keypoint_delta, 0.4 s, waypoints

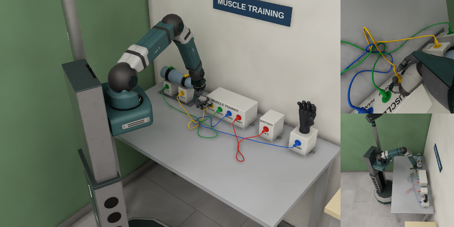R 135 1167 1746, 64 76 -15, -58 60 55, 10, tips 18 29 106, 18 65 108, 6 44 74. Base. Camera 1228, -3 56 83, 100 6 0

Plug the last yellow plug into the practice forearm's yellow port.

R505510506497502502502496497t500500500i500500500m500500500 B500500500
